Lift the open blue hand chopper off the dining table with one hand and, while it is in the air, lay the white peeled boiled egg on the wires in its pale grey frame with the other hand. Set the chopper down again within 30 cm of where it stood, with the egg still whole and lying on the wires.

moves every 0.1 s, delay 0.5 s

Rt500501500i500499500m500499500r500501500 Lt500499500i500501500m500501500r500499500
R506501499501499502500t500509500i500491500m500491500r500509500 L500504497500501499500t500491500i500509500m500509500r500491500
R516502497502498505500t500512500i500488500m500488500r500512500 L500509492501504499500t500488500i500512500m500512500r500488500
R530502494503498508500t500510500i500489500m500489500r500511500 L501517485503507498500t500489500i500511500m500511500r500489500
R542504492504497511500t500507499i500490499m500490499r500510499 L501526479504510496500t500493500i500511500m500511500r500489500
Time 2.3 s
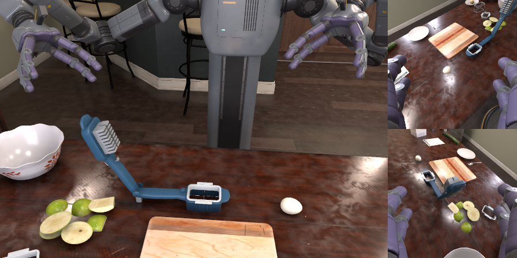C533 R422575426562551441442479421151t522413676i522587676m478587676r478413676e411589557 L586570433449558437430514570151t522588676i522412676m478412676r478588676e679595536

R549505491505496514500t500505500i500489500m500489500r500511500 L500530476504513495500t500495500i500511500m500511500r500489500
R550505491506495514500t500505500i500489500m500489500r500511500e483456490 L499531474504513495500t500495500i500511500m500511500r500489500
R544505492505496512500t500507500i500488500m500488500r500512500 L499528477503511496500t500494500i500511500m500511500r500489500
R533506494503497509500t500508500i500489500m500489500r500511500 L500522483502509497500t500493500i500511500m500511500r500489500
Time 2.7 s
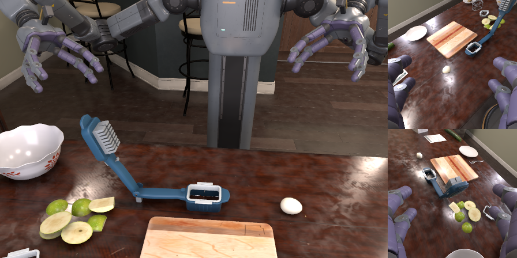C533 R428576424560557444446478419132t522424676i522575676m478575676r478425676e409586556 L586574430446561441435514574132t522575676i522424676m478424676r478576676e680593534

R526506495502497507500t500509500i500489500m500489500r500511500e493464490 L499517487502507498500t500492500i500511500m500511500r500489500
R524505495503497507500t500509500i500488500m500488500r500512500 L499515487502507498500t500491500i500512500m500512500r500488500
R522506495503498506500t500509500i500488500m500488500r500512500 L499515487502507497500t500491500i500512500m500512500r500488500e504481483
R519508494502498506500t500509500i500488500m500488500r500512500e502441491 L500515488501505498500t500491500i500512500m500512500r500488500e503481486
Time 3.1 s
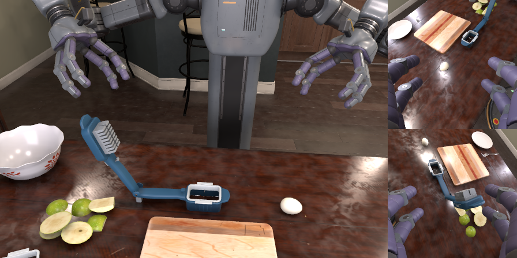C533 R449579420550573453456475414110t522432676i522561676m478561676r478439676e403568552 L585588419442568456451514586111t522568676i522438676m478438676r478562676e685583526

R518510494502498506500t500509500i500488500m500488500r500512500e505449487 L500514489501505498500t500491500i500505500m500505500r500495500e499496487
R518509494502498505500t500511500i500495500m500495500r500505500e507458483 L499513489501505498500t500490500i500505500m500505500r500495500e492513484
R519510493502498505500t500512500i500495500m500495500r500505500e508467480 L498513488502506498500t500489500e487523481
R521516491503498507500t500512500e512467473 L497518485503507497500t500499499i500505499m500505499r500495499e482529478
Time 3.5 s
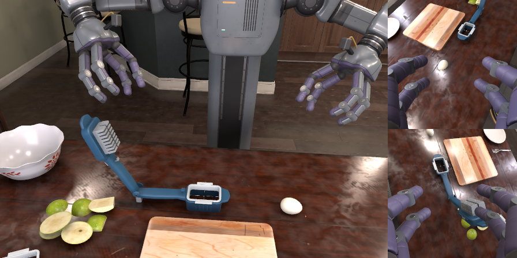C533 R460582418543580459462475411084t522444676i522547676m478547676r478453676e400545548 L585595414440572465461512591085t522557676i522452676m478452676r478548676e687575519

R524523489503497509500t500501500i500494499m500494499r500506499e518462465 L496522482503509497500t500498499i500508499m500508499r500492499e479527474
R525528486504496511500t500502500i500499500m500499500r500501500e524461458 L495525479503510496500t500498500i500501500m500501500r500499500e478522471
R522535484505496512500t500503499i500497499m500497499r500503499e530465451 L493528477503511495500t500494500i500504500m500504500r500496500e477515466
R519541483505495513500t500506499i500495499m500495499r500505499 L491531475504512495500t500496500i500496500m500496500r500504500e474511463
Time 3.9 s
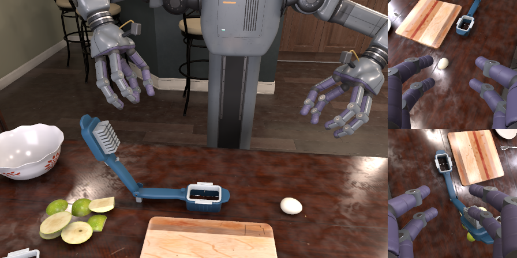C533 R467586416536586463467475409061t522457676i522537676m478537676r478463676e403525541 L584601409439574472470511595065t522544676i522460676m478460676r478540676e684578512

R513545482505495514500t500501500i500501500m500501500r500499500 L489531474504513495500t500498500i500497500m500497500r500503500
R508546483505495514500t500500501e532496449 L487530475504513495500
R504546483504496513500e522516454 L485529476503512494500
R500543485503497511500e514525462 L485525480502510495500
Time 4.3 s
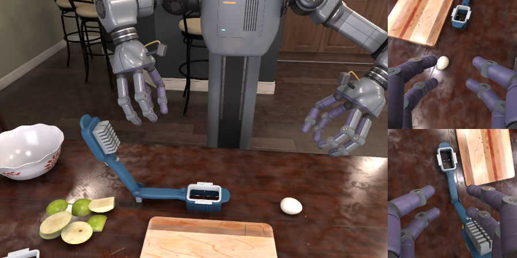C533 R478599410523593471477477406052t522463676i522534676m478534676r478466676e414508521 L582613401440579485485508599057t522541676i522464676m478464676r478536676e674588498

R498533489502498507500e509521474 L487518486501506497500
R498520493500499503500 L492511491
R499508498 L497505497
hold
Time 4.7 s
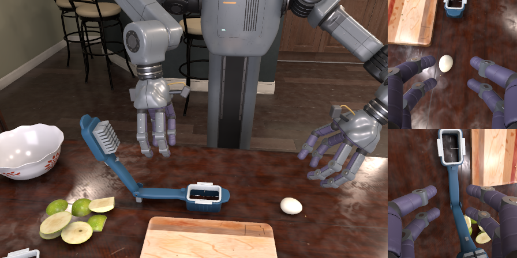C533 R482620403505598481488481402050t522465676i522534676m478534676r478466676e427506498 L577627390445584502506501600058t522539676i522462676m478462676r478538676e659592482

hold
hold
hold
R499507498 L495505501
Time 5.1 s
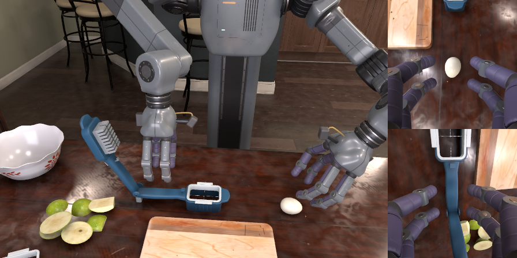C533 R481630400499599483491483402050t522465676i522534676m478534676r478466676e430512490 L573633386448585507512500599058t522539676i522462676m478462676r478538676e652593476

R498514497 L490510502
R497522496500500501500 L486517502501500500500
R497526495 L483521501
R498526495 L484521502
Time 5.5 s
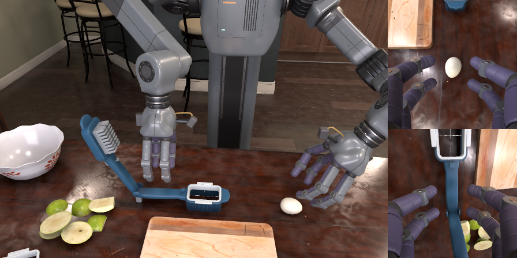C533 R481630400499598483491483402050t522465676i522534676m478534676r478466676e430512491 L573633386448585506512500599058t522539676i522462676m478462676r478538676e652593476

R499522496 L488518502
R500516498 L491513501
R500511499 L494509501
R500505499 L497504501
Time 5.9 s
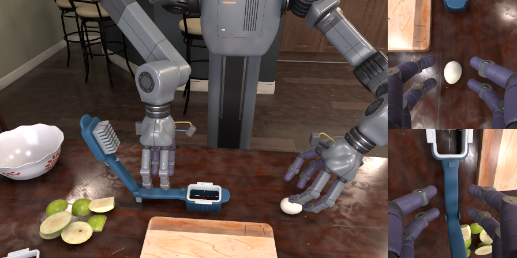C533 R480639398498598483491483402050t522465676i522534676m478534676r478466676e432516487 L567639386448585507512499599058t522539676i522462676m478462676r478538676e649595476

hold
hold
L501500500
Rt500505499i500496500m500496500r500504500
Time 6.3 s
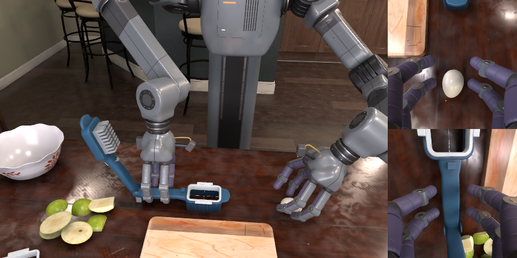C533 R480647396498598483492483402050t522465676i522534676m478534676r478466676e434520483 L563646387448585507512499599058t522539676i522462676m478462676r478538676e647597476

Rt500513499i500489500m500489500r500511500
Rt500512500i500489500m500489500r500511500
Rt500503499i500495499m500495499r500505499
Rt500504498i500492497m500492497r500508497
Rt500509496i500484494m500485494r500515494
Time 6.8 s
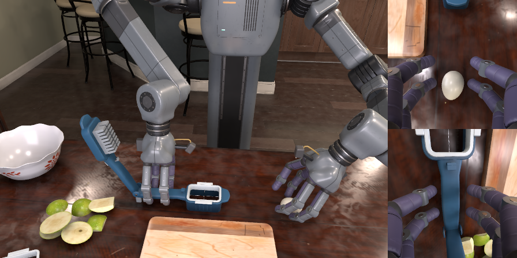C533 R480647396498598483491482402048t522466676i522534676m478534676r478466676e434520483 L563646387448585506511499599058t522539676i522462676m478462676r478538676e647598476

Rt500510496i500483494m500485494r500517494
Ri500485494m500487495
hold
hold
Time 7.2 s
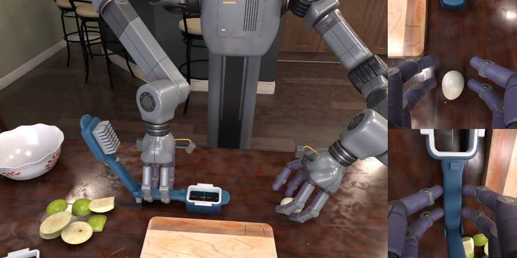C533 R480647396498598483491482402030t522475675i522525675m478523675r478475675e434520483 L563646387448585506511499599058t522539676i522462676m478462676r478538676e647598476

Ri500486495
hold
R500498500
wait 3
R500492500 Lt500492500i500508500m500508500r500492500
R500484501 Lt500488500i500511500m500511500r500489500
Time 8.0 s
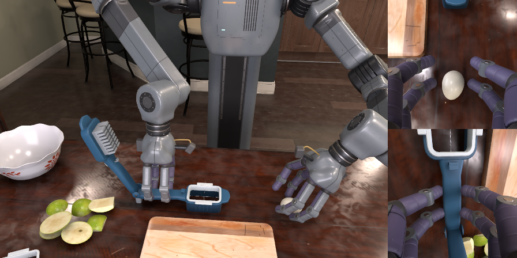C533 R480647396498598483491482402027t522476674i522523674m478521674r478477674e434520483 L563646387448585506511499599058t522539676i522462676m478462676r478538676e647597476

R501474501500498500500 Lt500488500i500511500m500511500r500489500
R504466502501496500500 Lt500498500i500504500m500504500r500496500
R510463505501493500500 Lt500498499i500505499m500505499r500495499
R517465507500489500500 Lt500497499i500505499m500507499r500493499
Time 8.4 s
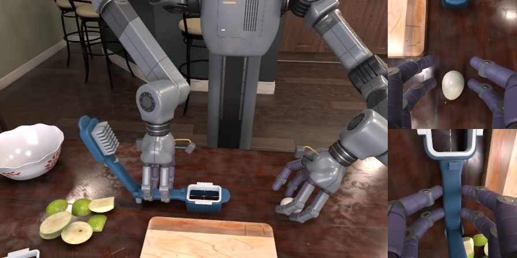C533 R480647396498598483491483402027t522477674i522523674m478521674r478477674e434519484 L562646387448585507511499599057t522539676i522462676m478462676r478538676e647598476

R523471510500488501500 Li500505499
R526477511500490501500
R522484509500492500500 Lm500506498r500494498
R516490506500494500500 L500499500
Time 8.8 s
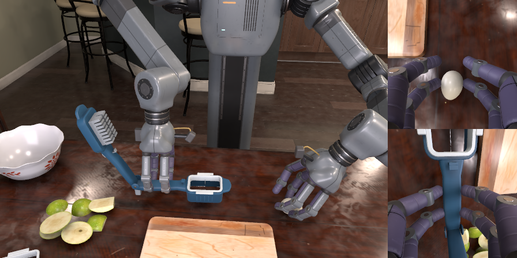C533 R481635397499599483496483402027t522477674i522523674m478521674r478477674e431514488 L562646387448585507511499599036t522528676i522473676m478471676r478529676e647597476

R508495504 L499493500
R502498502501499500500 L499486501
L498477502
L496469505500499500500
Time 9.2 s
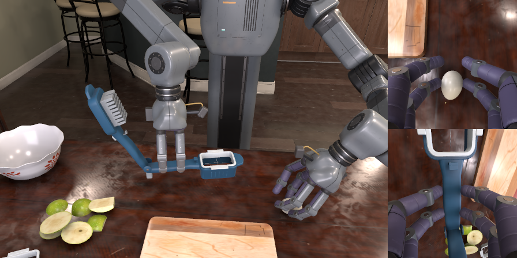C533 R491624401502598482512482402027t522477674i522523674m478521674r478477674e432510491 L563646387448585507511499599028t522524675i522477675m478472676r478528676e647597476

L491462509500497500500m500505499
L486459513500497500500r500495499e502495498
L481459516500497500500e500497497
L477462519500496500500
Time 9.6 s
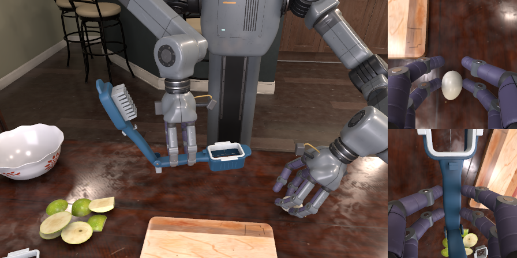C533 R494622402502599483516483403027t522477674i522523674m478522674r478477674e432509490 L562642387448585506511499599027t522524675i522478675m478473676r478527676e648596475

L473466522500496500500
L470469523500496500500
L466473522500496500500
L463477520500497500500
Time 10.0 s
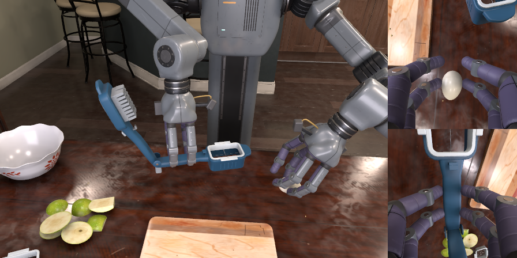C533 R494622402502599483516483403027t522477674i522523674m478522674r478477674e432509490 L557625391447585504507500600027t522524675i522478675m478473676r478527676e649594474

L461484516500497500500
L462490511500497500500e477503489
L469496507500498501500
L479499504500499501500
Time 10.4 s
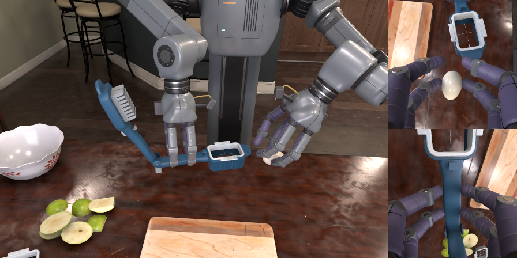C533 R494622402502599483516483403027t522477674i522523674m478521674r478477674e432509490 L545611401448585500501501600027t522524675i522478675m478473676r478527676e648592472

L490500501
L497500500
hold
hold
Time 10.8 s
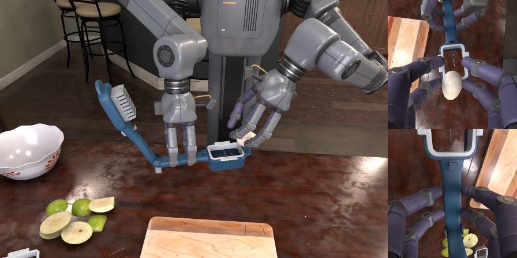C533 R494622402502599483516483403027t522477674i522523674m478521674r478477674e432509490 L528605407448586497496501600027t522524675i522478675m478473676r478527676e639592467

L500500500
L495504499501499500500
L489509497502499499500
L488513497
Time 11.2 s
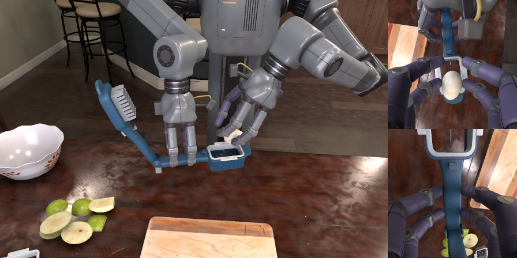C533 R494622402502599483516483403027t522477674i522523674m478521674r478477674e432509490 L524605408448585497495500600027t522524675i522478675m478473676r478527676e637592466

L490515497501500500500
L495513499
L500508500
L501504500
hold
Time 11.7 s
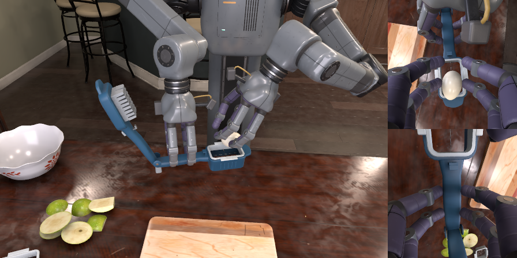C533 R494622402502599483516483403027t522477674i522523674m478521674r478477674e432509490 L521608407448586498494499600027t522524675i522478675m478473676r478527676e634593465

hold
L500499501
hold
Lt500505501i500494501m500499500r500501500
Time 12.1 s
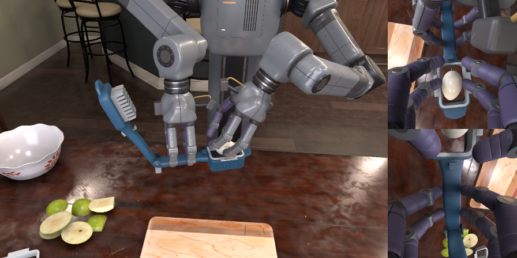C533 R494622402502599483516483403027t522477674i522523674m478521674r478477674e432509490 L519613406448586499494498600027t522524675i522478675m478473676r478527676e633594466

L501499500t500515501i500483501m500488500r500512500
L502499500t500521501i500477501m500481500r500519500
L502498500t500517500i500482500m500483500r500517500
L502493501i500490500
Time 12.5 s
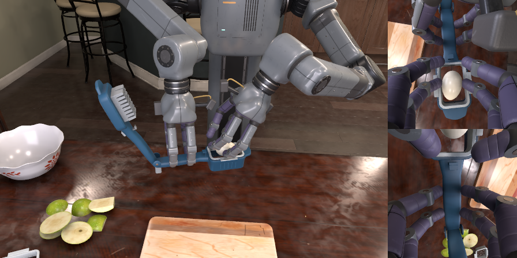C533 R494622402502599483516483403027t522477674i522523674m478521674r478477674e432509490 L519613406448586499494498600027t522524675i522478675m478473676r478527676e633594466

L503486501
L509477502m500498500r500502500
R499499500 L517471504500499500500
R495502498499502500500 L527473509500495500500
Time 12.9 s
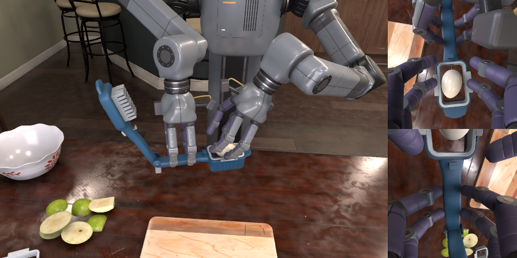C533 R494622402502599483516483403027t522477674i522523674m478522674r478477674e433509490 L520613406448586499494498600068t522544676i522457676m478457676r478543676e633594466

R490505497499504500500 L536480513500490500500e529498514
R483510495500507500500 L540486516501488500500e533501520
R478515492499509500500 L540488516501487500500e535499523
R477522491499511500500 L539490515500486500500e535496525
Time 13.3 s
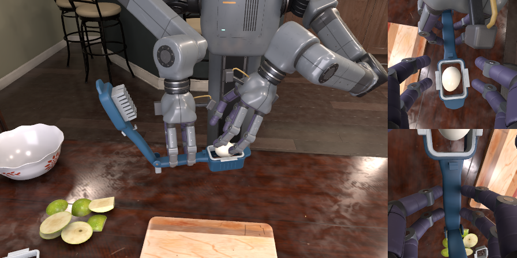C533 R494622402502599483516483403027t522477674i522523674m478522674r478477674e433509490 L524603407448586498494498600074t522547676i522454676m478453676r478547676e636591465

R480527492499511501500 L538491515500487500500
R487530495499509501500 L530492512501490500500
R493530498499507500500 L521494508501494500500
R497525499499504500500 L510498504501497499500
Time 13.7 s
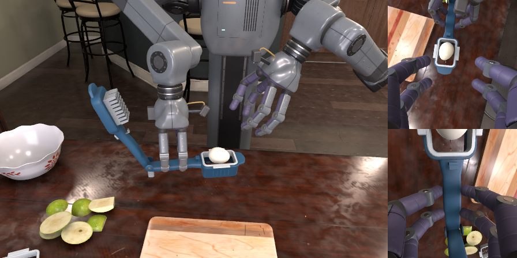C533 R487627399501598482506482402027t522477674i522523674m478522674r478477674e431511490 L541596413449585489476498597074t522547676i522454676m478453676r478547676e651590473

R499519500
R500512500
R500507501
R500502500
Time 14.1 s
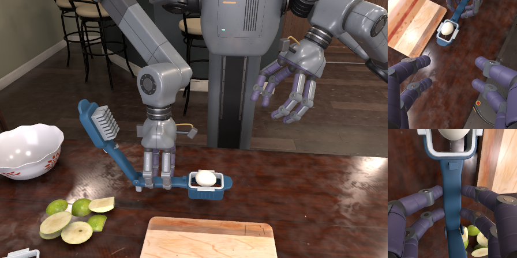C533 R480640397497598482492481402027t522477674i522523674m478522674r478477674e433516486 L554593417451585481461498592074t522547676i522454676m478453676r478547676e663588482

hold
hold
hold
hold
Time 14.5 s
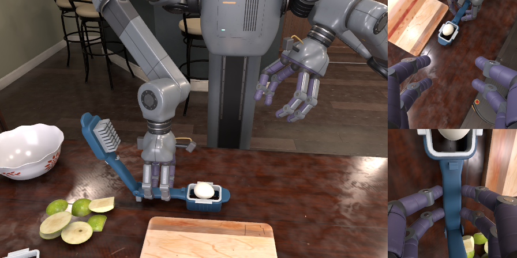C533 R480647397497598481491481402027t522477674i522523674m478522674r478477674e434519483 L555593418452586481460498592074t522547676i522454676m478453676r478547676e663587482

hold
R500499501
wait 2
R501500500t500507498i500490497m500491497r500512496
Rt500502499i500496499m500497499r500504499
R502500500t500499500i500501500m500501500r500499500
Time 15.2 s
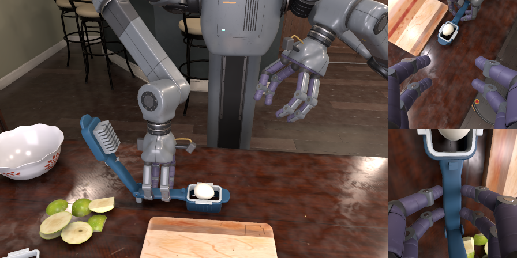C533 R480647397497598481491481402027t522477674i522523674m478522674r478477674e434519483 L555593418452586481460498592074t522547676i522454676m478453676r478547676e663587482

R501499501t500498500i500502500m500502500r500498500
R500493502t500497500i500503500m500503500r500497500
R499484504t500496500i500504500m500504500r500496500
R500472507499500500500t500487501i500513501m500514501r500487501
R501465510497500500500t500481501i500519501m500520501r500481501
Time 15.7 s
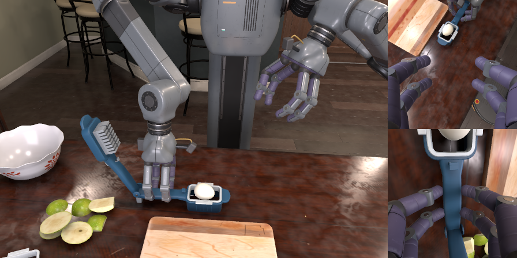C533 R480647397497598481491481402029t522476674i522524675m478523674r478476675e434519483 L555593418452586481460498592074t522547676i522454676m478453676r478547676e663587482

R502464515491500501500i500516501m500517501r500483501
R504468520486500502500i500510500
R506471523484500502500m500505500
R507474523485500501500t500499501e477497533
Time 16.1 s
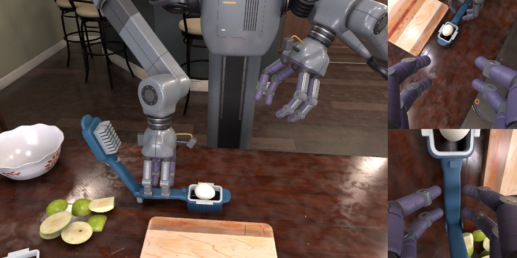C533 R480641399497598480491480402042t522469675i522530675m478529675r478470675e432515487 L555593417452586481460498592074t522547676i522454676m478453676r478547676e663587482

R506480519488500500500
R504487514492500500500 L500500500
R502494507496500501500
Rm500500501
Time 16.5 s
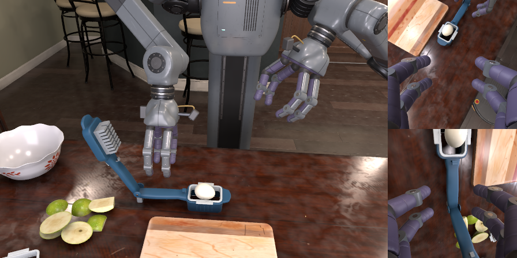C533 R482626406495593463492462408073t522454675i522546676m478546675r478454676e425507500 L555593418452586481460498592074t522547676i522454676m478453676r478547676e663587482

R500500499500500500500
hold
hold
hold
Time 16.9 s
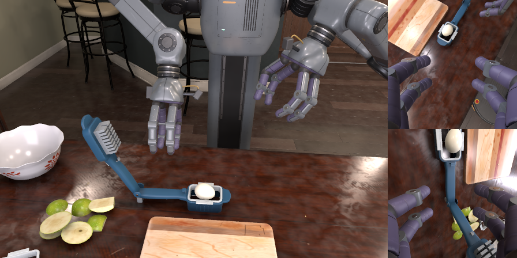C533 R484619412494587450492450414074t522453676i522547676m478547675r478453676e419509509 L555592418452586481460498592074t522547676i522454676m478453676r478547676e663587483

hold
hold
hold
hold
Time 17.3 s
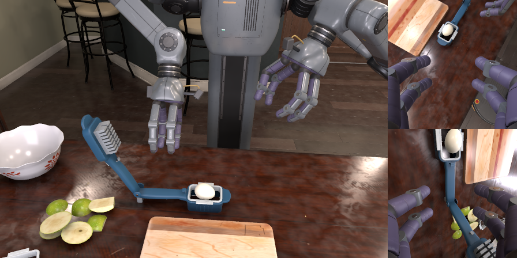C533 R484619412494587450492450414074t522453676i522547676m478547676r478453676e418509509 L555593418452586481460498592074t522547676i522454676m478453676r478547676e663587483

hold
hold
hold
hold
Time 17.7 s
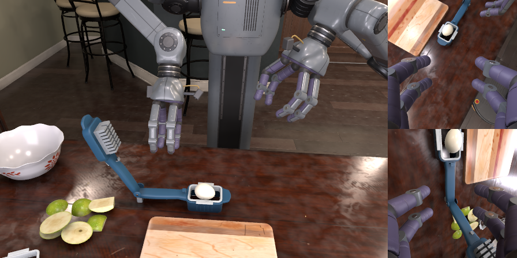C533 R484619412494587450492450414074t522453676i522547676m478547676r478453676e418509509 L555593418452586481460498592074t522547676i522454676m478453676r478547676e663587483

hold
hold
hold
hold
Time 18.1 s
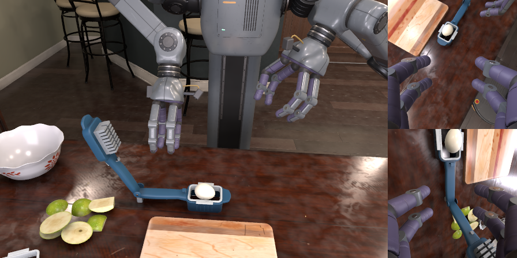C533 R484619412494587450492450414074t522453676i522547676m478547676r478453676e418509509 L555593418452586481460498592074t522547676i522454676m478453676r478547676e663587483

done
